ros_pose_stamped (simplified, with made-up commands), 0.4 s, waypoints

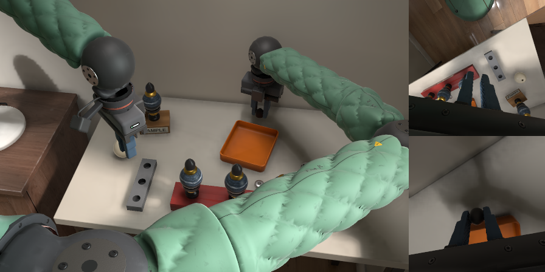R 870 -304 47, 1 0 -100, -16 -99 0, 24. L 440 -104 282, 0 0 -100, 58 81 0, 14. Base. Camera -77 -430 913, 67 21 -71, 28 -96 -2
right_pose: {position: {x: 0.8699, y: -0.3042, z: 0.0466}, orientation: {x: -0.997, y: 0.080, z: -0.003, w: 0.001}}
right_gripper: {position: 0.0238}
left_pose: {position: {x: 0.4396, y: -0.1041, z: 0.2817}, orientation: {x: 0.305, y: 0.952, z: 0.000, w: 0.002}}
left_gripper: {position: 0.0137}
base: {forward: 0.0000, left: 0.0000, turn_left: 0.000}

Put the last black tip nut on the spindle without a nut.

right_pose: {position: {x: 0.7457, y: -0.3532, z: 0.1076}, orientation: {x: -0.997, y: 0.080, z: -0.001, w: 0.001}}
right_gripper: {position: 0.0141}
left_pose: {position: {x: 0.4389, y: -0.1047, z: 0.2819}, orientation: {x: 0.305, y: 0.952, z: 0.000, w: 0.002}}
base: {forward: 0.0000, left: 0.0001, turn_left: 0.001}
